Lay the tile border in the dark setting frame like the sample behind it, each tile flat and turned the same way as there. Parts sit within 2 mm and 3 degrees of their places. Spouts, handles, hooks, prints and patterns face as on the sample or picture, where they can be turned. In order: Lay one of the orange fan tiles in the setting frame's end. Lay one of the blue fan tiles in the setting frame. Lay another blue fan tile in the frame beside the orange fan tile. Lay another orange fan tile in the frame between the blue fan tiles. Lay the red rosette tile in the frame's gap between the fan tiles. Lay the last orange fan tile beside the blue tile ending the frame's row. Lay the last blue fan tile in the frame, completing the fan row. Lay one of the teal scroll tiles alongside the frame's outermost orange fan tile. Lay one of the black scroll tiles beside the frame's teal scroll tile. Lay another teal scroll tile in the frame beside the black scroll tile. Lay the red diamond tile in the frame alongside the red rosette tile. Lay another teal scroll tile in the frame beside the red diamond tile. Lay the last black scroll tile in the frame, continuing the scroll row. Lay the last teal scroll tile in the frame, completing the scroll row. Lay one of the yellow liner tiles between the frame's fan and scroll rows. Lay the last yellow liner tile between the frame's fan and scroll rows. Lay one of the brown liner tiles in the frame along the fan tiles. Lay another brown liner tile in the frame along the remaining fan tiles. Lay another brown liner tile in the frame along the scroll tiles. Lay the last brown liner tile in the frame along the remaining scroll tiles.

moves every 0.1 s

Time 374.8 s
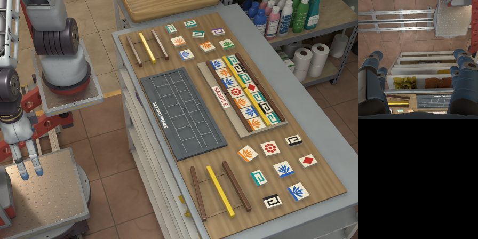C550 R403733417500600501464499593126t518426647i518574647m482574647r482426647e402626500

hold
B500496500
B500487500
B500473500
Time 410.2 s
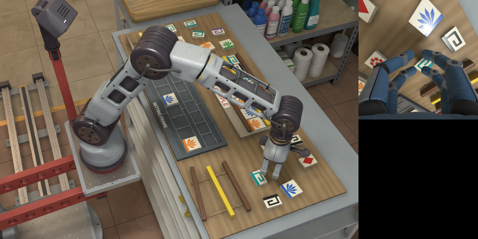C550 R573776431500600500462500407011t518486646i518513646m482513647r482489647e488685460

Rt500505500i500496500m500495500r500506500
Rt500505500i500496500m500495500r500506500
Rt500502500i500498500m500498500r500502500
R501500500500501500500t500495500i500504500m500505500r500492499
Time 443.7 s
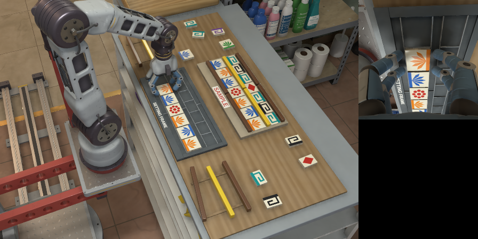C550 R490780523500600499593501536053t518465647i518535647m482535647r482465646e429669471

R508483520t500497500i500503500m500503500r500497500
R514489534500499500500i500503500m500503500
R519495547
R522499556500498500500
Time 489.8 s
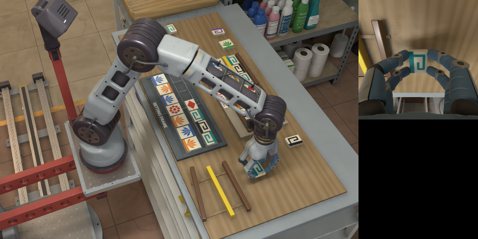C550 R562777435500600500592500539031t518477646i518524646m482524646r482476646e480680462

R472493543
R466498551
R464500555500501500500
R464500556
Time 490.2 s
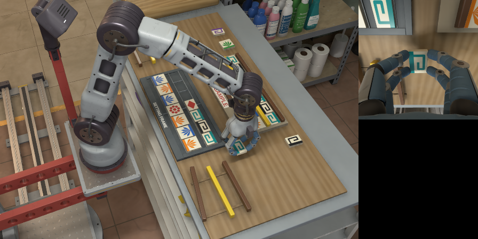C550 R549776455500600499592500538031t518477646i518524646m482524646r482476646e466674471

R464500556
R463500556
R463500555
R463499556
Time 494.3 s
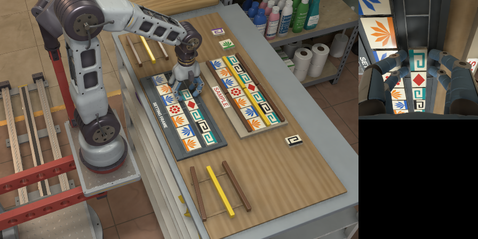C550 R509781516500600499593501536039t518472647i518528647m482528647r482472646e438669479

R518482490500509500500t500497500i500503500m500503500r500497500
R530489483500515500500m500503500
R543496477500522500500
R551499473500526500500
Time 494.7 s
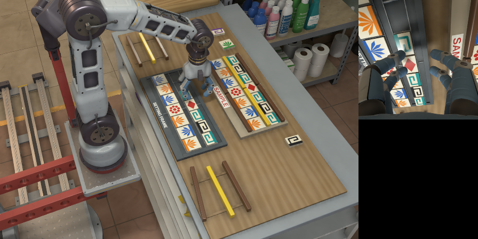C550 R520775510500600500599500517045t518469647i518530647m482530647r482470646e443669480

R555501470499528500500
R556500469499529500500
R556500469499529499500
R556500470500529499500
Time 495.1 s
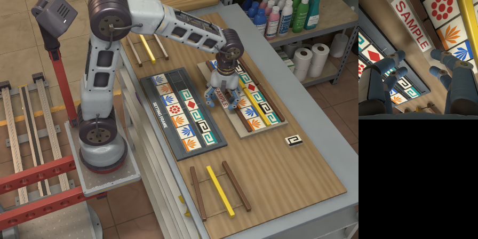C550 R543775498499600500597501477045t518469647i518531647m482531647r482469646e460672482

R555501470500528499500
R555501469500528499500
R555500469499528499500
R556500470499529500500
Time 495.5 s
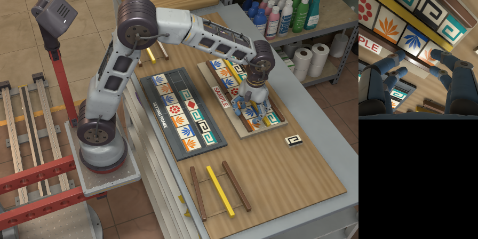C550 R565775485499600500580501441045t518469647i518531647m482531647r482469646e478678480

R556500470500529500500
R555501470500528499500
R552503471499527499500
R548508474499525500500
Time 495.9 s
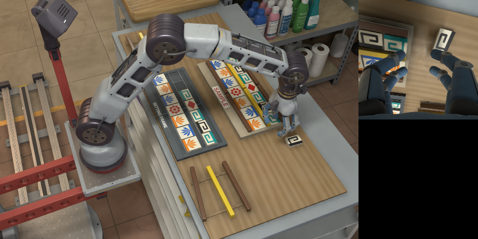C550 R587776473499600500551500414045t518469647i518531647m482531647r482469646e497689475

R538511479500519499500
R526511486500513499500
R513508493500507499500
R505505498
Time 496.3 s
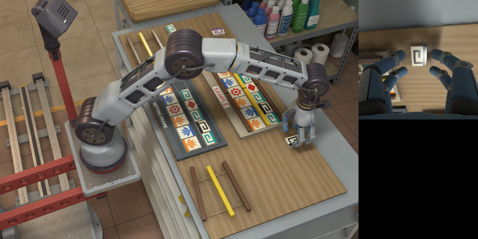C550 R599780466499600500532500405045t518469647i518531647m482531647r482469646e508698472

hold
hold
R500500500
hold
R500501500
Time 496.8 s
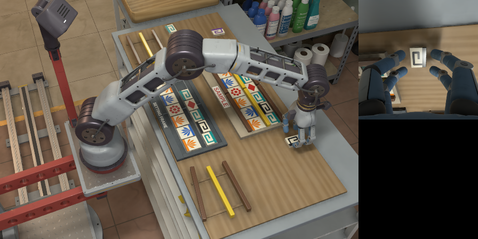C550 R599780466499600500531500405045t518469647i518531647m482531647r482469646e508698472

R499505500
R499509500
R500511500
R501511500t500502500i500498500m500498500r500501500
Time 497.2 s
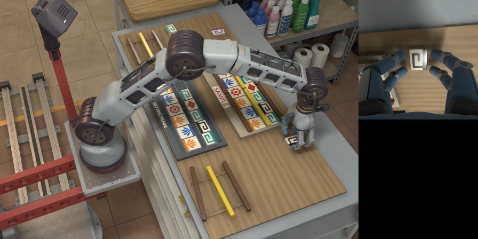C550 R599784466499600500532500405045t518469647i518531647m482531647r482469646e508698472

R500508500t500505500i500495500m500495500r500505500
R500505500t500505500
R500502500t500505500i500495500m500495500
Rt500505500i500495500m500495500r500504500
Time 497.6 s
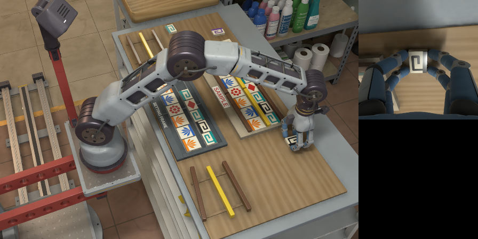C550 R599785466499600500532500405035t518475647i518526647m482526647r482474646e509699472

Rt500505500i500495500m500495500r500504500
Rt500501500i500499500m500499500r500504500
Rt500503499i500495498m500496499r500503499
Rt500507498i500490497m500491497r500508498
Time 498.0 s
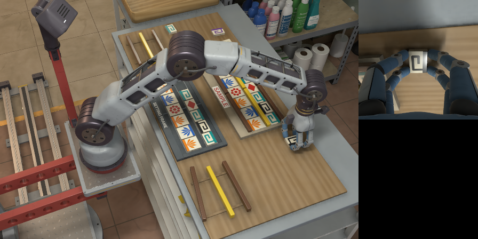C550 R599785466499600500532500405033t518476647i518525647m482525647r482475647e509699472

Rt500511496i500485495m500486495r500513496
R500496500m500486496
R499491500
R497482501500499500500
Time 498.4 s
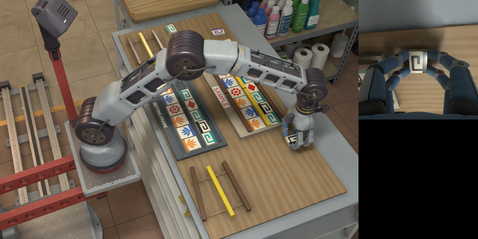C550 R599783466499600500532500405031t518477646i518524646m482523646r482476646e508698472

R493476504500497500500
R483478512500491500500
R470486520500485500500
R458493528500479501500
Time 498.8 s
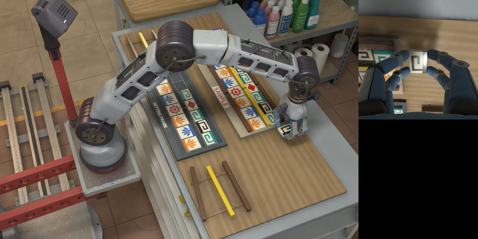C550 R590776472500600500545500411031t518477646i518524646m482523646r482476646e501692474

R450497533500476500500
R446500535500474500500
R444499536500473500500
R445500536500473501500
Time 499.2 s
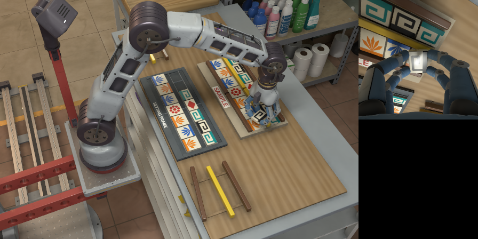C550 R569776487500600499575500434031t518477646i518524646m482523646r482476646e483680480

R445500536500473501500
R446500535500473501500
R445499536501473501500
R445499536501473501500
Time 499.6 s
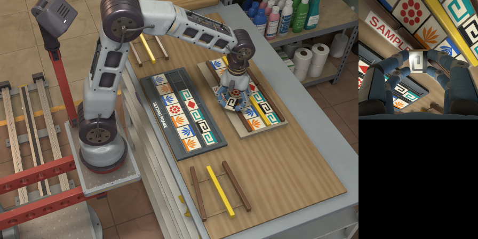C550 R546776501500600500594500466031t518477646i518524646m482523646r482476646e465673483

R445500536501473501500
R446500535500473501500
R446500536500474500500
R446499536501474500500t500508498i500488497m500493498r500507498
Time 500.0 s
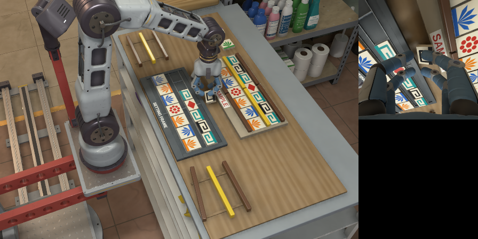C550 R524776516500600499600500504010t518486643i518512643m482511643r482487643e449670483

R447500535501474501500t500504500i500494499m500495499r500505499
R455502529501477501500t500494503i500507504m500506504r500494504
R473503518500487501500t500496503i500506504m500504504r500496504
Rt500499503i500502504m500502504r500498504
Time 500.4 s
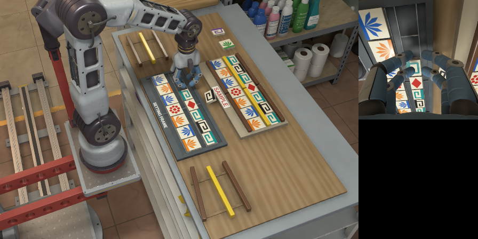C550 R509776526500600499596500529015t518483646i518514646m482514646r482485646e440669480

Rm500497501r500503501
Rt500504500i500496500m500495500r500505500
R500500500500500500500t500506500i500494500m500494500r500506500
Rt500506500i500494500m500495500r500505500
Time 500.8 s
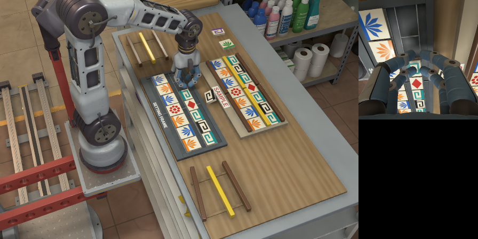C550 R509776526500600499596501529004t518489647i518510647m482509647r482490647e440669480

Rt500505500m500495500r500505500
Rt500498500i500503500m500503500r500498500
Rt500493500i500508500m500508500r500493500
R500499500t500490500i500511500m500511500r500490500
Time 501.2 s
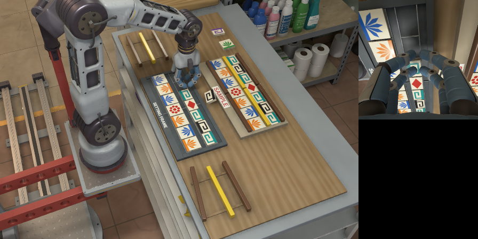C550 R509776526500600499596501529008t518487647i518511647m482511647r482488647e440669480

R501497500500502500500t500489500i500512500m500513500r500488500
R502495499500505499500t500489500i500512500m500513500r500488500
R506496497500513498500t500489500i500512500m500513500r500488500
R509498495501522496500t500489500i500512500m500512500r500488500
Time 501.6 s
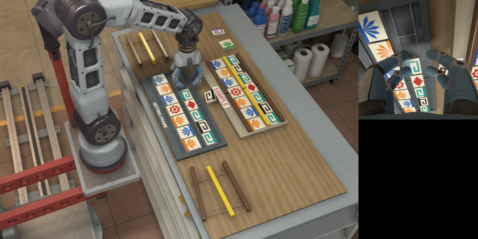C550 R511775525501600499599499517035t518474647i518525647m482526647r482475647e439669480

R514500493502531494500t500489500i500512500m500512500r500488500
R516499492504537492500t500490500i500511500m500511500r500489500
R517500492506540490500
R516500491508540488500
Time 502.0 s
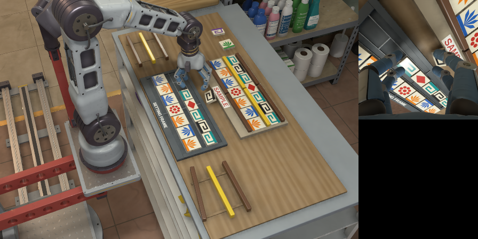C550 R517775522514599502593488466057t518463647i518537647m482537647r482463647e438669479

R517500491510540487500
R517500491511540486500
R517500491513539487500
R516501491515538488500
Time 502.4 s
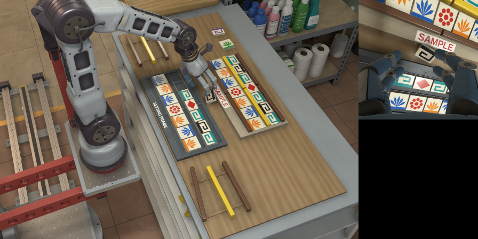C550 R525775518533594504558483420059t518462647i518537647m482538647r482462647e433669476

R516502492517536490500
R514503493516533491500
R511504494513525494500
R507504496509517496500
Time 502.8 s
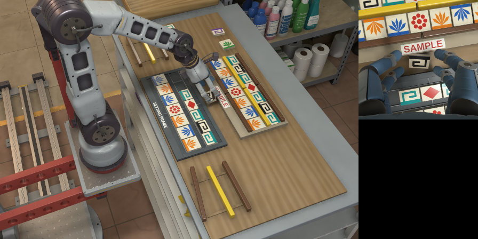C550 R530776515546589506519497402059t518462647i518537647m482538647r482462647e432669475

R504503498505509498500
R502502499502504499500
hold
hold
hold
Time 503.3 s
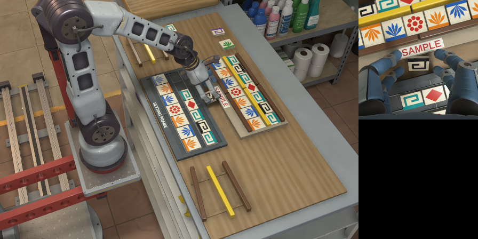C550 R531777515547588506513500401059t518462647i518537647m482538647r482462647e432669476

R502504500
R504509500
R505512501
R505511501t500502500i500498500m500498500r500502500
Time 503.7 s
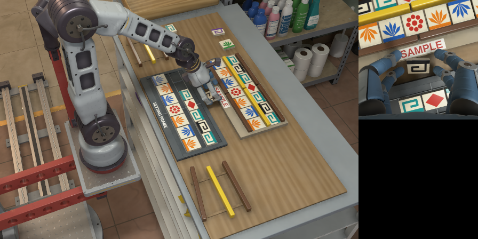C550 R533780515547588506513500401059t518462647i518537647m482538647r482462647e435669477

R504508501t500505500i500495500m500495500r500505500
R503505500t500505500
Rt500505500i500495500m500495500r500505500
Rt500505500i500494500m500495500r500506500
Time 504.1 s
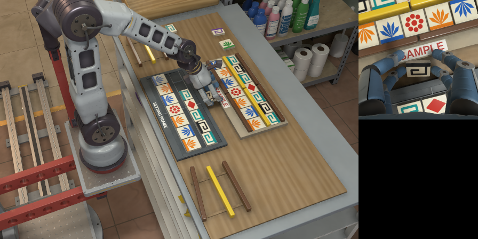C550 R534782515547588506513500401048t518468647i518533647m482533647r482467647e438669478

R500500500500500499500t500503499i500496499m500496499r500504499
Rt500506498i500491498m500491498r500509498
Rt500508498i500488497m500486497r500514497
Rt500508498i500489497m500486496r500514496
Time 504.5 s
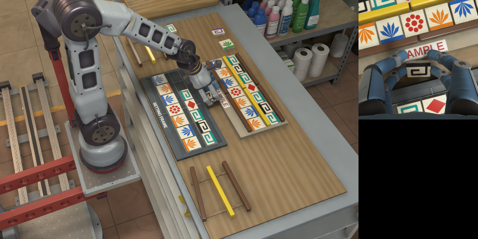C550 R534782515548588506513500401031t518475645i518522645m482531647r482470647e438669478

R500499500m500486497r500514497
R500497500t500495502i500508502m500497500r500502500
R500494500
R500488502500500501500m500496500r500503500
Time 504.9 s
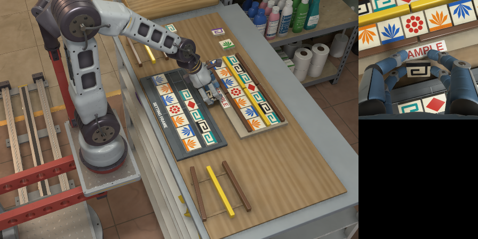C550 R534781515548588506513500401037t518473647i518526646m482532647r482469647e437669478

R498483505499499502500m500495500r500504500
R495485515498498504500t500499500m500494500r500505500
R491490527498497506500r500506499
R486496543497496511500m500494499
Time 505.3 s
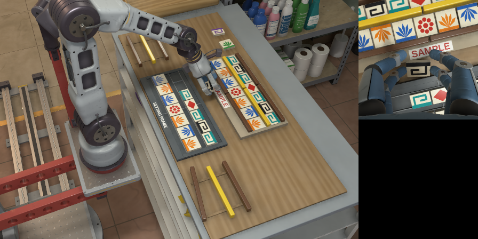C550 R531775523542591505516498401040t518472647i518528646m482531648r482469647e436669477

R481498555495494514500m500493499r500507499
R479500563495493517500m500493498r500507498
R478499564496492519500m500492498r500508498
R479500565496492519500
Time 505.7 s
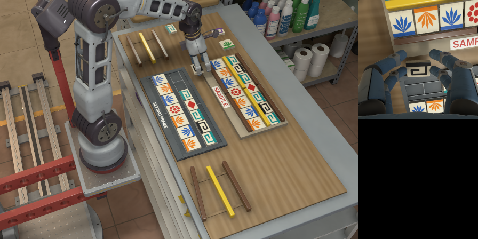C550 R522775548519598502526497404040t518472647i518528646m482531647r482469647e447670488

R479502564497492517500m500491498
R481506556498494514500r500509498
R484509545499495511500
R490513529m500490498r500510498
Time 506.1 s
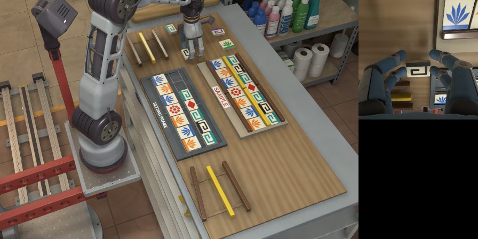C550 R515777569501600499535499406040t518472647i518528646m482531647r482469647e458675503

R495515516500498503500m500490497
R499512505r500511498
R501507502m500489497
R500502500r500512497
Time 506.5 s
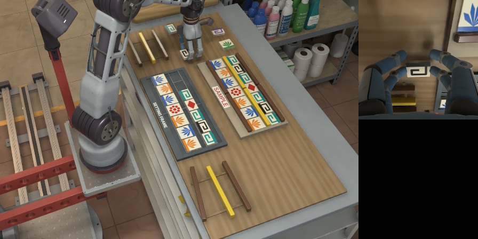C550 R514781571500600499536499407040t518472647i518528646m482530646r482469647e460676507

hold
Rm500488497r500513497
hold
Rr500513497
R500503500m500487497
R500506500r500514497
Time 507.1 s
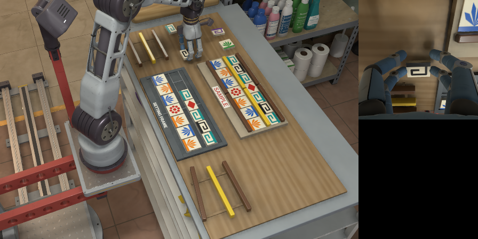C550 R514782571500600499536499407040t518472647i518528646m482531646r482469647e460676507

R500508500m500486497
R500507500r500515497
R500506500
R500504500t500498500i500503500m500488498r500513497
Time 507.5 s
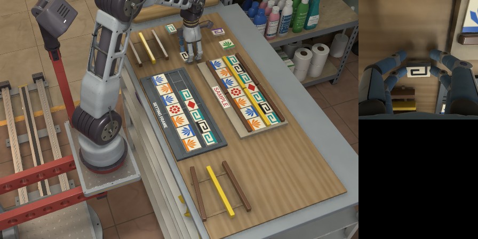C550 R514785571500600499536499407040t518472647i518528646m482531646r482469647e461677508

Rt500494500i500506500m500491498r500509497
Rt500493500i500507501m500493499r500507498
R500500500i500505500m500494498r500506498
Rm500495498r500505498
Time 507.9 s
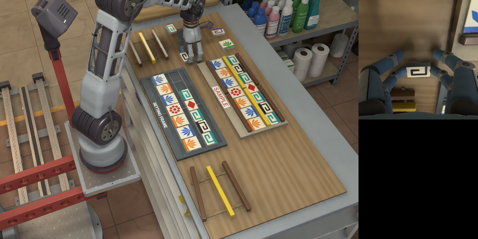C550 R514785571500600499536499407053t518465647i518534647m482531647r482469646e461677508

Rm500496499
Rm500496499r500504499
Rm500497499r500503499
Rm500498499r500502500
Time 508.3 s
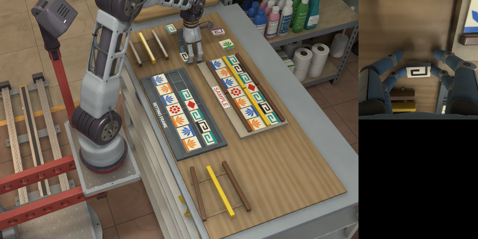C550 R514785571500600499536499407054t518464647i518535646m482532646r482469646e461677508

Rr500501500
Rm500499500r500501500
Rm500499500r500501500
Rm500501500r500499500
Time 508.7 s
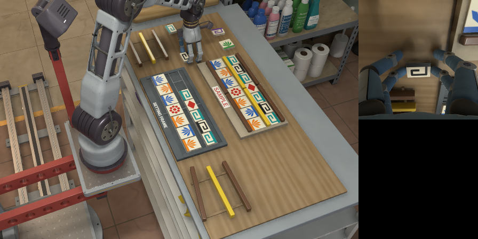C550 R514785571500600499536499407054t518464647i518535646m482532646r482468646e461677508

R500498500m500501500
R500495500r500498500
R500490500500498500500m500502501r500498501
R500488500500495500500t500502500i500498500m500499501r500501501
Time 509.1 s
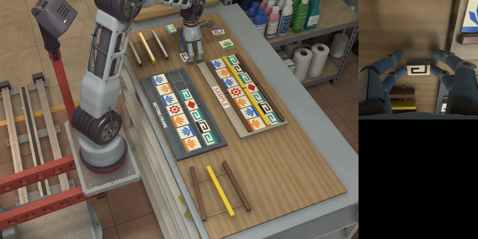C550 R514784571500600499537499407054t518464647i518535646m482533646r482467646e461677508

R499489500500488500500t500501500i500499500m500500501r500500501
R498493499500480500500t500504499i500494499m500494499r500506499
R497496499500472500500t500501500i500499500m500499500r500501500
R497499498500466500500m500499500r500501500
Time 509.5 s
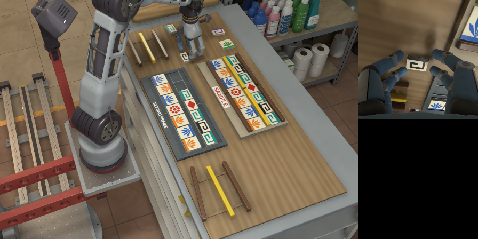C550 R513780571500600499559499419048t518467646i518532646m482531646r482469646e459676506

R497500498500464500500t500504499i500495499m500494499r500506499
R497500499500463500500t500501500i500499500m500499500r500501500
R497500499500463500500t500502500i500497500m500497500r500503500
R497500499500463500500i500501501m500503501r500497501
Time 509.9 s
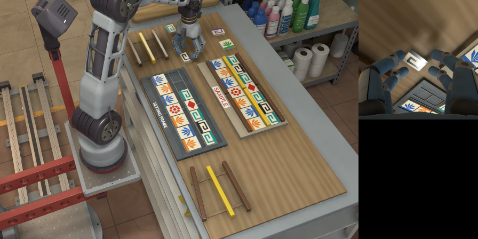C550 R512780570500600500591500459045t518469646i518530646m482529646r482471646e458675506

R497500498500463500500
R497500499500463500500m500502500r500498500
R497500499500464500500
R497500499500467500500
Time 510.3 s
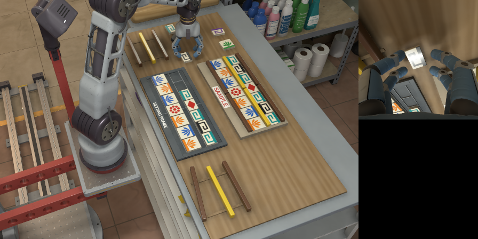C550 R511780570500600500600500510045t518469646i518531647m482531647r482469647e458675505

R497500499500475500500
R498500499500483500500
R499500500500491500500
R500500500
